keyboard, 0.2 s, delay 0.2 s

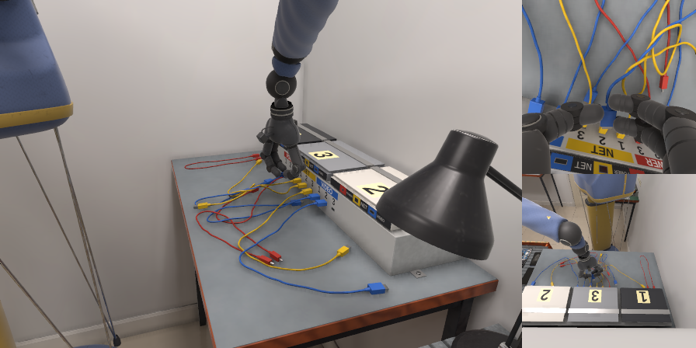R 60 370 945, 4 99 16, -63 -10 77, 8, tips 0 -18 159, 15 8 162, -15 16 161. Camera 464, 0 36 93, 100 1 0

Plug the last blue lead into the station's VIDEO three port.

> d19 f5 s38 i1 e5 x8
